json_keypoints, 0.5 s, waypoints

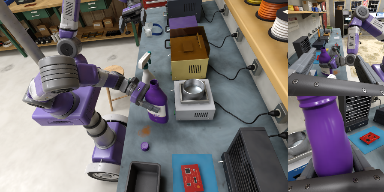R 530 -159 1050, 86 -34 -38, -35 -94 4, 64. L 427 97 1289, 3 -99 -12, -98 0 -20, 94. Camera 590 -604 1635, -17 63 -75, 98 7 -16
{"right": {"points": [426.4, -118.5, 1095.8, 544.3, -120.0, 1048.4, 514.7, -198.5, 1051.8]}, "left": {"points": [423.1, 215.9, 1303.3, 370.7, 96.5, 1277.9, 482.4, 97.0, 1300.8]}}

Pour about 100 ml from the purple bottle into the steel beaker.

{"right": {"points": [424.9, -117.7, 1048.7, 541.4, -124.8, 1002.1, 514.0, -193.6, 1003.0]}, "left": {"points": [422.1, 216.2, 1303.7, 369.6, 96.8, 1278.3, 481.3, 97.2, 1301.3]}}
